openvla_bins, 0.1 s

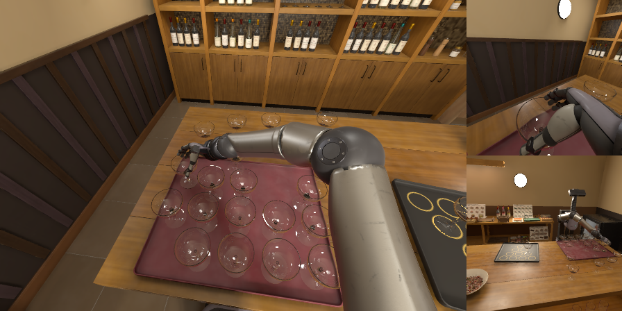R -168 28 607, -64 70 31, -40 -66 64, 81, tips 8 -8 103, 18 88 103, 3 87 103, -11 84 102. Base. Camera 1497, 0 -69 -72

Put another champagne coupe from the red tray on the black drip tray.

130 115 117 128 133 133 217 128 128 128 128 128 128 128 128 128 128 128 128 128 128 128
